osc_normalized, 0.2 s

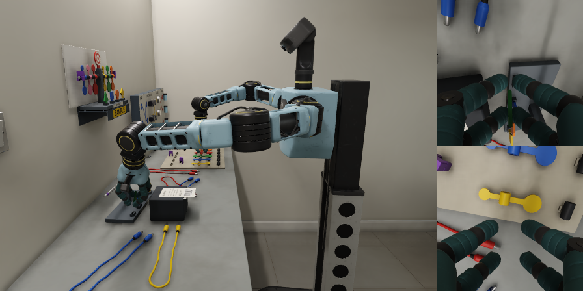R 486 -259 99, 0 0 -100, -94 -33 0, 21, tips 19 -18 131, 19 18 131, -19 18 131, -19 -18 131. L 574 346 101, 21 -32 -92, 98 11 18, 3, tips 19 10 131, 19 -10 131, -19 -7 130, -19 7 130. Base. Camera 208 1144 470, 13 -96 -24, -99 -13 0

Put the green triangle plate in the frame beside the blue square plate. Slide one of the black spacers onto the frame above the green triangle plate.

[-0.002, -0.003, 0.000, 0.000, 0.000, 0.000, 0.63, 0.000, 0.000, 0.000, 0.000, 0.000, 0.000, 0.000, 0.000, 0.000, 0.000, 0.000, 0.000, -0.002, -0.003, 0.002, 0.000, 0.000, 0.000, 0.94, 0.000, 0.000, 0.000, 0.000, 0.000, 0.000, 0.000, 0.000, 0.000, 0.000, 0.000, 0.000, 0.006, -0.047, -0.052]
